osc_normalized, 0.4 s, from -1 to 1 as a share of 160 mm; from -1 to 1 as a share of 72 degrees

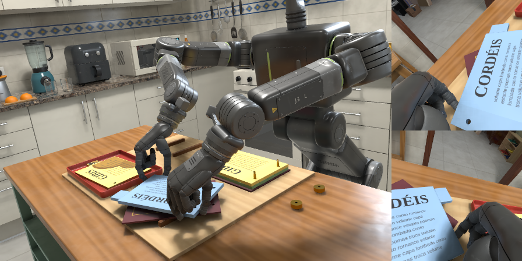R 639 -29 46, 12 23 -97, 90 -44 1, 22, tips 14 21 124, 15 72 125, 6 44 67, -10 41 60, -21 41 54. L 695 177 46, -5 -13 -99, -90 44 -1, 19, tips 14 -22 124, 14 -69 125, 7 -44 67, -10 -41 60, -22 -40 54. Base. Camera 1058 671 395, -61 -74 -29, -75 65 -12

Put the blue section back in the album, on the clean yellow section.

[0.003, -0.001, 0.158, 0.000, 0.000, 0.000, 0.85, 0.000, 0.000, 0.000, 0.000, 0.000, 0.000, 0.000, 0.000, 0.000, 0.000, 0.000, 0.000, 0.000, 0.000, 0.000, -0.004, 0.002, 0.161, 0.000, 0.000, 0.000, 0.91, 0.000, 0.000, 0.000, 0.000, 0.000, 0.000, 0.000, 0.000, 0.000, 0.000, 0.000, 0.000, 0.000, 0.000, 0.000, 0.000, 0.000, 0.000]
